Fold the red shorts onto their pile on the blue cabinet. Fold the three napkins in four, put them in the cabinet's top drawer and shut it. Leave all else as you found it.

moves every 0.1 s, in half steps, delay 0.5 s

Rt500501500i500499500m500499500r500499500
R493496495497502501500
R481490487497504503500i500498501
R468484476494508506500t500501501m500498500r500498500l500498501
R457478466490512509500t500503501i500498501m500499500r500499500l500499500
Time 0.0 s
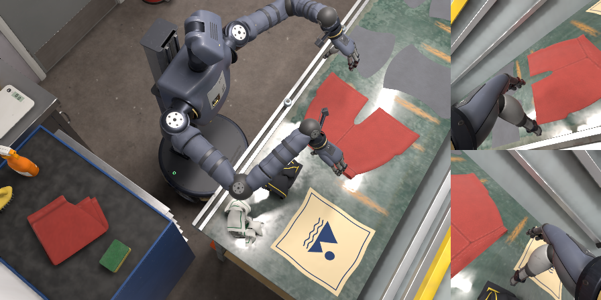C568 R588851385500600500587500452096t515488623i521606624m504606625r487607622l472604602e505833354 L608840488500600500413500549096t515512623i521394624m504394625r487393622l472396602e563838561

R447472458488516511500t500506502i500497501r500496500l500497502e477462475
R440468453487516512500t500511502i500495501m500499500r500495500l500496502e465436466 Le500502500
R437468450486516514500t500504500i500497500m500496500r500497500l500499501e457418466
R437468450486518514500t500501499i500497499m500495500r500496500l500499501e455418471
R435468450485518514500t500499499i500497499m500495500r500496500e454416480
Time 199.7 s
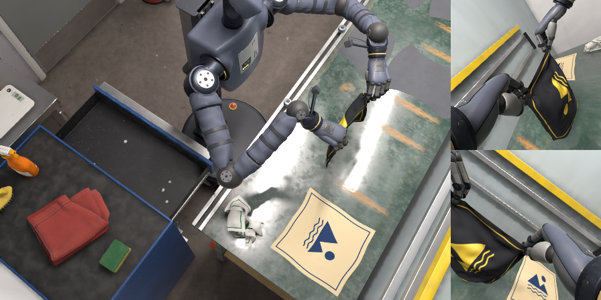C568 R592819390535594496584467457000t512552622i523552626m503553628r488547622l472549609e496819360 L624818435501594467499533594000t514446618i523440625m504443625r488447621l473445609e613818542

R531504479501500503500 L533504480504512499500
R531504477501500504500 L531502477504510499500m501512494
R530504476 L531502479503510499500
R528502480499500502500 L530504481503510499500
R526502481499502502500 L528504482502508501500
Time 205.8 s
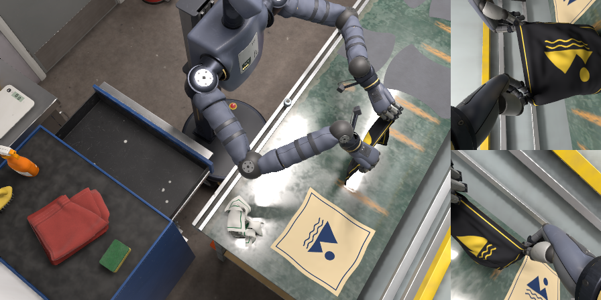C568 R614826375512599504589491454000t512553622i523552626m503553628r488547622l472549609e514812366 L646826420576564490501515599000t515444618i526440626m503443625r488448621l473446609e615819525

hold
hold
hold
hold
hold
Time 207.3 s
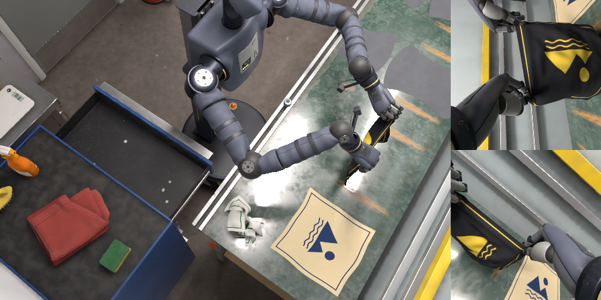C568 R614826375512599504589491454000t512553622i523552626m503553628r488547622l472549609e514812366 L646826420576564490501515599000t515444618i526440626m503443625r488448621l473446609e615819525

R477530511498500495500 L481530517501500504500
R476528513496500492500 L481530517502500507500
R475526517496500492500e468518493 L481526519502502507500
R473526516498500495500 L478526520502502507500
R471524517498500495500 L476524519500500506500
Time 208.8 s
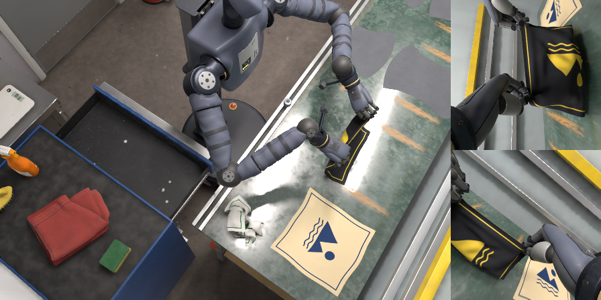C568 R598845386525597496586476455000t512553622i523552626m503553628r488547622l472549609e495828364 L630845431568573489501514599000t515444617i526440626m503443625r488448621l473446609e610829538

R472520520497500497500 L476522521502502505500
R472520520498500495500e474510501 L473522522502502505500
R470520519 L473520522501500504500
R470518519499500497500 L473520522501500504500
R469518521498500495500 L474520520502500505500
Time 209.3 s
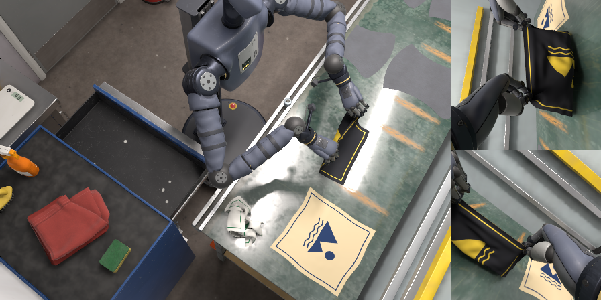C568 R590851391530595495585471456000t512553622i523552626m503553628r488547622l472549609e488833364 L623851437565575488501515599000t515444617i526440626m503443625r488448621l473446609e608831543

R469518521498500495500 L474518520502500505500
R472516520 L473518522501500504500
R472516518499500497500 L476516521501500504500
R475514517497500497500 L479514518501500504500
R481510512 L483510513
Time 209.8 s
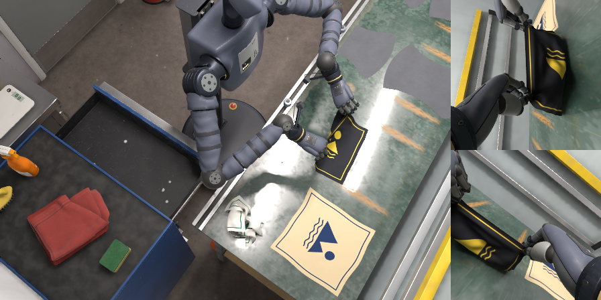C568 R583856396533594493584467456000t512553622i523552626m503553628r488547622l472549609e481836365 L615856442562578488501515599000t515444617i526440626m503443625r488448621l473446609e605832549

R487506508499500497500 L488508511501500503500
R492504506 L495506507
L499502502
R500500500
hold
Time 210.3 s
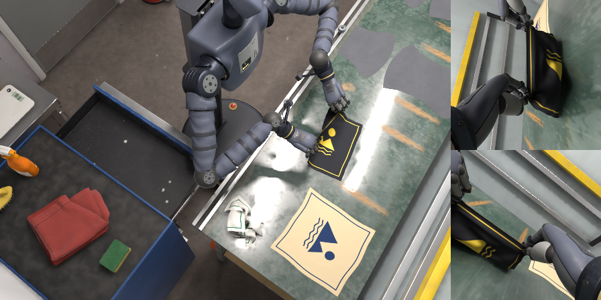C568 R575861402536593491583463457000t512553622i523552626m503553628r488547622l472549609e475840367 L608860447558580488501515599000t515444617i526440626m503443625r488448621l473446609e602834554

hold
hold
R506498496503500503500 L502500501501500503500
R513498492504500508500 L504500499503502503500
R523500489505500510500e529486491 L507502498503504503500
R528502487506500513500 L509504499504506506500
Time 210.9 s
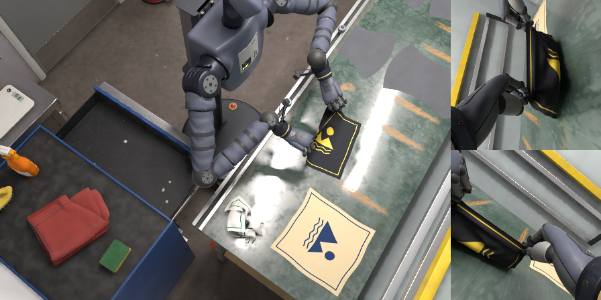C568 R574862403537592490582462457000t512553622i523552626m503553628r488547622l472549609e473841368 L606861449557581488501514599000t515444617i526440626m503443625r488448621l473446609e602834555

R531502483507500515500 L511504498504506508500
R534502482507500517500 L512506496506506508500
R534504482507500517500 L515508495506506508500
R531506483507498517500 L515510493505506510500
R531510485505498515500 L520510492505508510500
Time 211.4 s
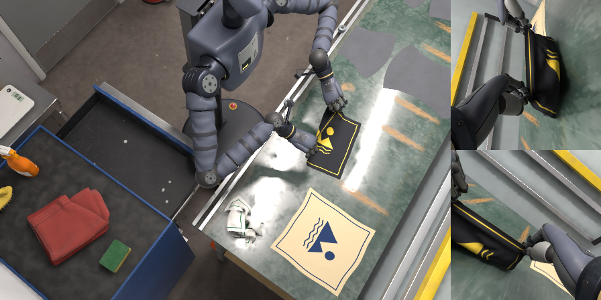C568 R577862401532595493584469456000t512553622i523552626m503553628r488547622l472549609e476839367 L607862448555583488503512599000t515444617i526440626m503443625r488448621l473446609e602833555

R531514485504500512500 L522514491505508510500
R529518485502500511500 L526518488502508511500
R529520485502500511500 L528520487502508511500
R529522485504500512500 L531522485504508512500
R526524486504500512500 L531524485504508512500
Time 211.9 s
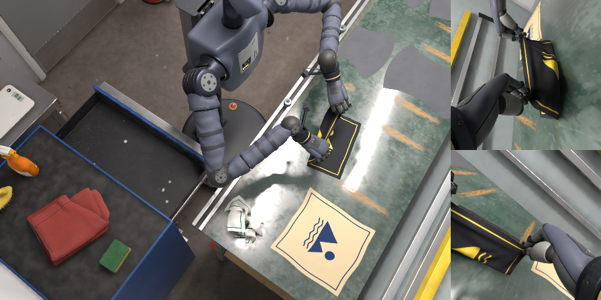C568 R585864397516599499588485456000t512553622i523552626m503553628r488547622l472549609e487836366 L610864447547587489508508599000t515444617i526441626m503443625r488448621l473446609e604830554

R526526486504500512500 L529524485504508512500
R526526486504498512500 L529524485505508510500
R524524485502498511500 L528524487505506510500
R524524487501500509500 L526524488505506510500
R526524488502500507500e526494509 L523524489505506510500
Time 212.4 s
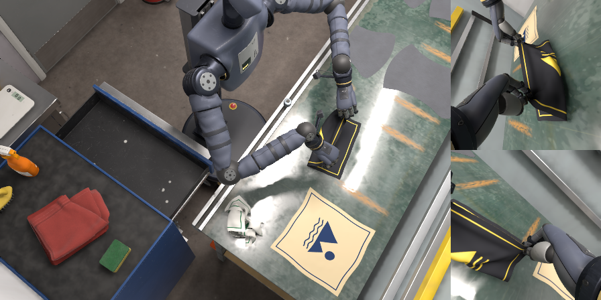C568 R593869393505600503590497456000t512553622i523552626m503553628r488547622l472549609e495835368 L618870443537592490514505599000t514444617i526441626m503443625r488448621l473446609e607828552

R524526487502500507500 L523522489503506510500
R524526487501500509500 L523524489503506510500
R524526487501500509500 L523526489505506510500
R523526489502500507500 L521526488505506510500
R521528488502500507500 L521524488505506510500
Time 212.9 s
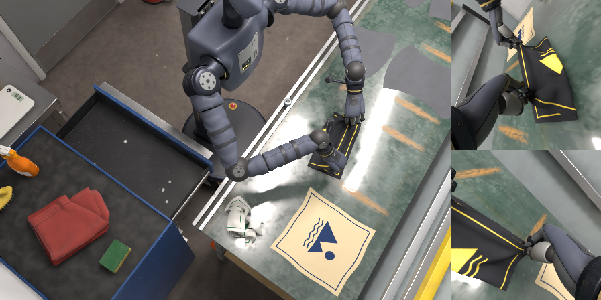C568 R599876390494600506590508457000t512553622i523552626m503553628r488547622l472549609e503835371 L625877440527596492520502598000t514444617i526441626m503443625r488448621l473446609e609827546

R519526490502500507500 L520522490503504510500
R516522491502500507500 L516520491504504508500
R513518494 L513518494504504506500
R508512494499502504500 L508512496502504505500
R503506497 L503506497
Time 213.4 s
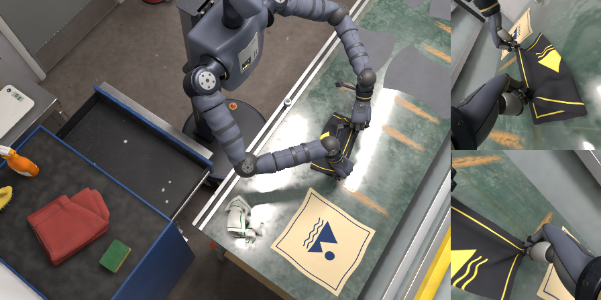C568 R605883387487599508589515457000t512553622i523552626m503554628r488547622l472549609e510834375 L630883437518598494525501597000t514444617i526441626m503443625r488448621l473446609e610829538

R503500499500500500500
R500500500
hold
hold
R503500499 L502500501
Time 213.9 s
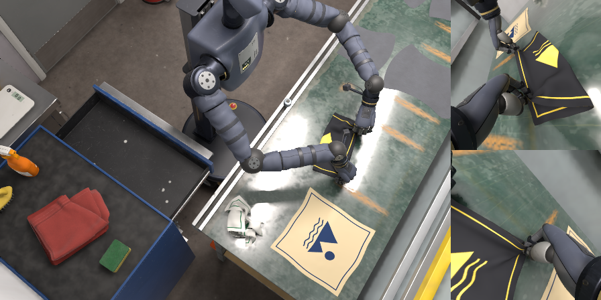C568 R609889385481598509588521457000t512553622i523552626m503554628r488547622l472549609e516834378 L634888435510599497529500596000t514444617i526441626m503443625r488448621l473446609e610830531

R506500496 L502500501501502503500
R508500496 L502500501
R508500496 L503502499501504503500
R508500496 L504502499501504503500
R508500496 L503500499501504504500
R505502498
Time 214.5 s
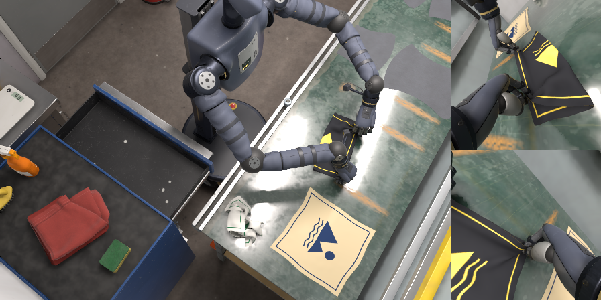C568 R609889385481598509588521457000t512553622i523552626m503554628r488547622l472549609e517834379 L634888435510599497529500596000t514444617i526441626m503443625r488448621l473446609e610830531

L500500500500500500500
hold
hold
Lt505481488i494522490m502512494
Rt509535477 L502500501t503495498i495514495m501507497r500497500l499497500
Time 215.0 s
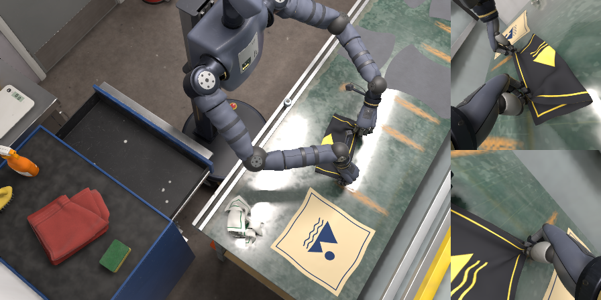C568 R612889384481598509588521457000t512553622i523552626m503554628r488547622l472549609e519833380 L635889434507600498532500595000t514444617i526441626m503443625r488448621l473446609e610830529

Rt507524486i496479490m502486492r500503500l500503500 Lt501514505i495505498m501501499r500494500l499494500
R500498500498500499500t504506497i497490496m502492495r500504500 L501500503501502503500t501522507i496500500m500498500r500492500l499492500
R500498500499500497500t503483502i499506499m501507498r500512500l500511500 Lt502527507i497498499m501496499r500493500l500493500
Rt504487502i499500499m501499497r500505500l500505500 L501500503t503524505i498499499
Rt504477503i498512500m501507498r500508499l500508500 L501500503499502502500t501512502i499495500m501494500r500495500l500495500e504494499
R500498500499500497500t505484502i498504499m501500498r500502500l500503500 L502500505t500502500i500496500m500497500
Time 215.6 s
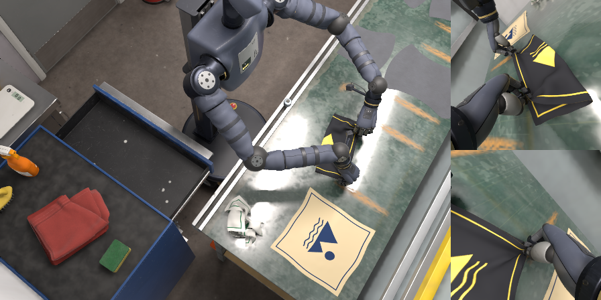C568 R612889383481598509588521457000t512553622i523552626m503554628r488547622l472549609e519833380 L635889434507600498532500595000t514444618i525441626m504442626r488448621l473446609e610830528

Rt501486500i499510499m501509499r500510500l499510500 L504500506502502501500t499501499i500494500m500495500r500494500l500494500
R500498500t500498500i500502500m500503500r500505501l500505500 L502500507502502501500t499500499i500497500l500496500
R502496501499500497500t499496500i501507500m500508500r500509500l500509500 L502500505501502503500t499504499i500494500m500494500r500494500l500494500
R503496499r500506500l501506500 L504500508t500503500i500497500m500496500
R503496497499500497500t499494500i500507500m500507500r500507500l500508500 L507500511501502503500t500505500i500495500m500495500r500495500l500495500
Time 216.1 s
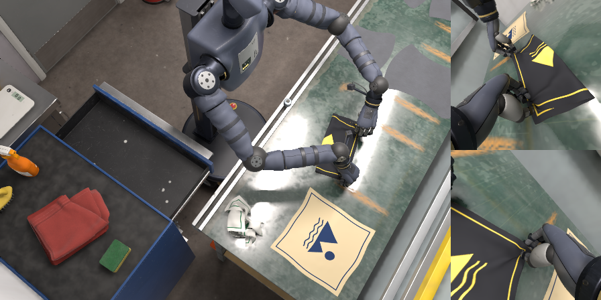C568 R612889383483598509588520457002t515539624i521556626m503556626r488556622l472557609e518833380 L635889435505600498534500594020t516473625i521439625m504438625r488438621l472436609e610830528

R506496496499500497500t500497500i500503500m500503500r500503500l500503500 L509500516t500504500i500496500m500496500r500496500l500496500
R508494494499500497500t500494500i500506500m500506500r500506500l500506500 L510500519501500504500t500505500i500495500m500495500r500495500l500495500
R509490493499500497500t500497500i500503500m500504500r500504500l500503500 L511500523t500504500
R505484493498498495500t500494500i500506500m500506500r500506500l500506500 L512496526501498503500t500504500i500496500m500496500r500496500l500497500
R498478493496494494500r500503500l500503500 L512490527501496503500t500504500i500497500m500497500r500497500l500497500
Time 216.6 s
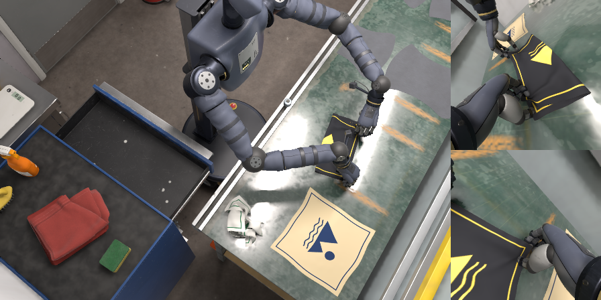C568 R612888383485599508589517457024t515527624i521566625m504566625r488566622l472568609e518834379 L636889437503600499535500594029t515475624i521431625m504431625r488430621l472428609e610829528

R494464494496490492500t500495500i500504500m500504500r500504500l500504500 L512474527500492500500
R493450491497488490500i500503500m500503500r500503500l500503500e478482471 L512460527500490500500
R490448492497486490500 L507454522500486500500i500499500
R488454492498484493500 L499454515500480500500
R485460495499482496500 L497456509500476500500
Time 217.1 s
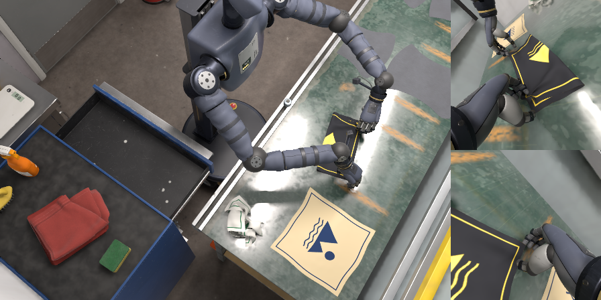C568 R614886381488599506589514457037t515521624i521573625m504573625r488574622l472575609e518833379 L639889442501600500535500594041t515481624i521425625m504425625r488424621l472422609e610829531

R482460496499480496500 L495454509500474500500
R477462500499480496500 L491452507500474500500
R474464501499480496500 L490452509499474502500e502472530
R474468501499480496500 L488456509499474502500
R474474501499484497500 L489460507500476500500
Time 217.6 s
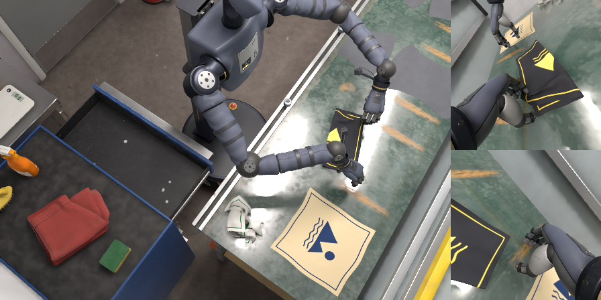C568 R612875379495600502595506468046t515516624i521577625m504578625r488578622l472580609e512829372 L641879448500600500524500597046t515484624i521423625m504423625r488422621l473420609e611825540

R478482503501488498500 L492468506500482500500
R484488503501490498500 L494476504500488500500
R491494501
L500496500
hold
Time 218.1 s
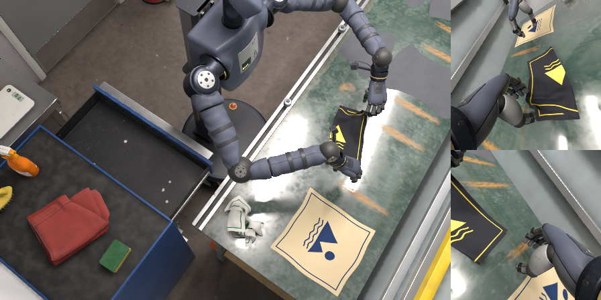C568 R607865379499600500599502484046t515516624i521577625m504578625r488578622l472580609e505826367 L639868451500600499501501600047t515484624i521422625m504423625r488422621l473420609e612818549

L500500500
L498500499t500501500m500499500r500499500l500499500
R496496499 L493502491500504500500
R491494497 L488506479500508500500t500502500i500498500m500498500r500498500l500498500
R485492495501500498500 L482512466502514501500
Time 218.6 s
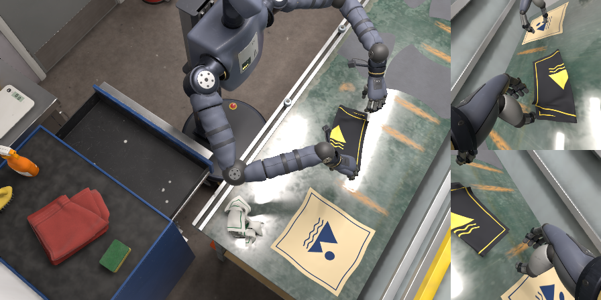C568 R603862379500600500600500493047t515516624i521577625m504578625r488578622l472580609e501825364 L637861452500600499489501599047t515484624i521422625m504423625r488422621l473420609e612816551

R479490495 L477518458500518500500t500502500i500497500m500498500r500497500l500498500
R471486492499500496500 L475522455500520500500
R467482492499500496500 L474526455500522500500t500503500i500497500m500497500r500497500l500497500
R465482490 L475530457500524500500i500498500m500498500l500498500
R464480489501500496500 L478536460500524500500t501503500i500498500m500498500r500498500l500498500
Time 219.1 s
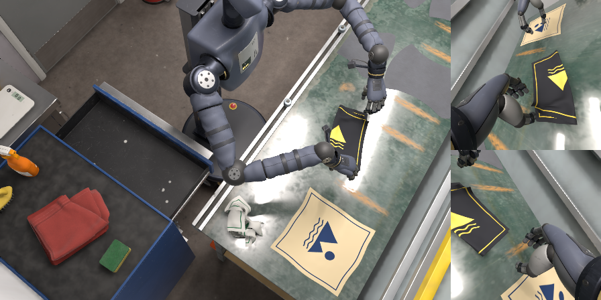C568 R602861379500600500600500493047t515516624i521577625m504578625r488578622l472580609e500825364 L636862450500600499492501600048t515485624i521422625m504422625r488421621l473419609e612817549

R462480489499500496500 L482540466500522500500
R459478490499500496500 L483540471498518499500m500499500
R457476489500500494500 L483544475498512499500
R453474488501500492500 L486548478500508500500
R453476488498500493500 L491550482500506500500e493516476
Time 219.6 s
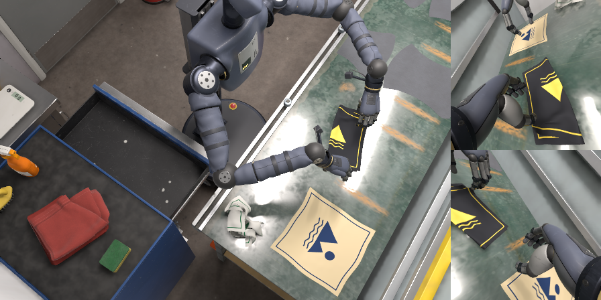C568 R594857377503600500600497493047t515516624i521577625m504578625r488578622l472580609e492824361 L630868438500600500512500599055t514488624i521418625m504418625r488418621l473415609e613822537

R458478487500500494500 L492546487498504499500
R467484491500500494500 L494538492498504499500
R477486494 L498528495
R488494498 L499514497
R496498499
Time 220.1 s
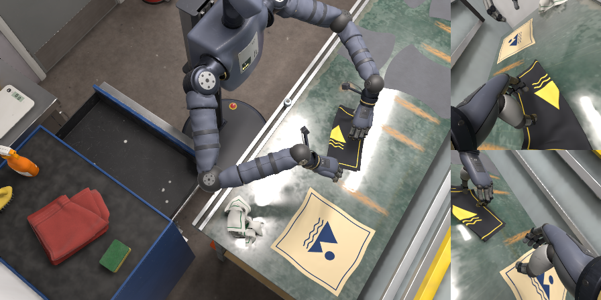C568 R583851374510600500599490493047t515516624i521577625m504578625r488578622l472580609e478822358 L625880430500600500527500596057t515489624i521417625m504417625r488417621l473415609e611828528

hold
hold
hold
L500502500
L500504500
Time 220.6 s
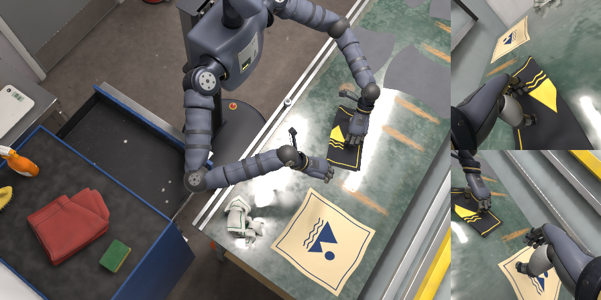C568 R576847371514599499599486493047t515516624i521577625m504578625r488578622l472580609e468819356 L624889428500600499530501596057t515489624i521417625m504417625r488417621l473415609e609831524

hold
L500502500
L500502500
L500502500
L500502500
L500502500
L500502500
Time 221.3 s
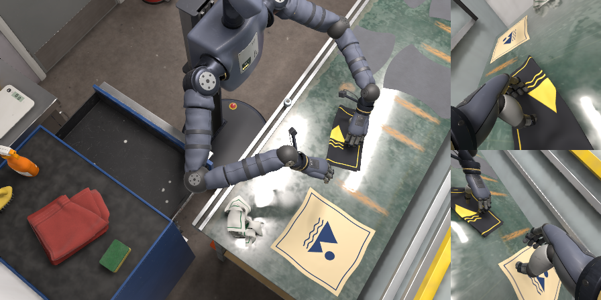C568 R576847372514599499599486493047t515516624i521577625m504578625r488578622l472580609e468819356 L624890427500600499530501596057t515489624i521417625m504417625r488417621l473415609e609831524

L500502500
L499504502
hold
L500504500
L500504500
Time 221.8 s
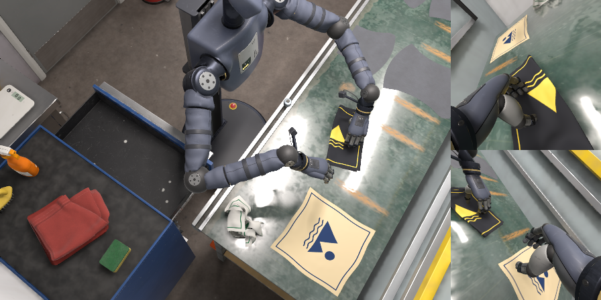C568 R576847372514599499599486493047t515516624i521577625m504578625r488578622l472580609e468819356 L624891427500600499530501596057t515489624i521417625m504417625r488417621l473415609e609832524

hold
L499506502
Lt500499501
Lt500498500r500503500l500503500
Lt500490500i500505500m500502500r500506500l500506500
Lt501480498i500510500m500505500
Lt502472495i500514498m500508499
Lt502476495i500513498m500509499r500505500l500504500
Lt501490498m500507499r500508500l500507500
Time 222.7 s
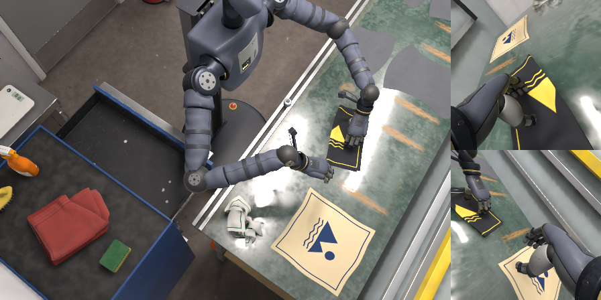C568 R575847372514599499599486493047t515516624i521577625m504578625r488578622l472580609e468819356 L624891427500600499530501596058t515490624i521417625m504417625r488417621l473415609e609832524

Lt500500501i500504500m500505500r500508500l500508500
L501504503t499507503i500499501m500501501r500503500l500504500
Lt499514503i500494501m500497501r500497500l500497500
Lt499518503i500491502m500495502r500493500l500494500
Lt499516502i500491501m500495501l500494500
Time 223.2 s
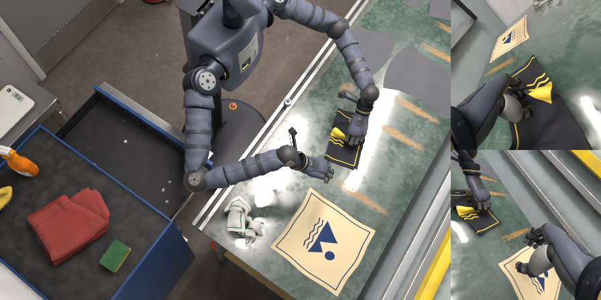C568 R576847372514599499599486493047t515516624i521577625m504578625r488578622l472580609e468819356 L624891427500600499530501596022t516465621i521430624m504425624r488423621l473421609e609832524

Lt499515502i500492501m500495501
Lt499511500
Lt500509500i500498500
Lt500501500i500503500m500502500r500502500l500502500
Lt501487499i500505499r500505500l500505500
